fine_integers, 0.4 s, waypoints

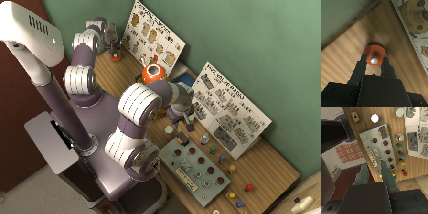R 279 -142 398, -1 0 -100, 99 -13 -1, 30. L 392 563 43, 1 0 -100, 70 -71 0, 34. Base. Camera -80 -497 1483, 28 37 -88, 78 -63 -2
27854,-14158,39847,-23604,-20691,97,3025,39227,56254,4277,29045,11965,127,3447,0,0,0

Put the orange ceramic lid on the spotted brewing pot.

27812,-14086,39908,-23594,-20695,73,2931,39249,56233,3246,29098,11893,150,3447,1,29,-1
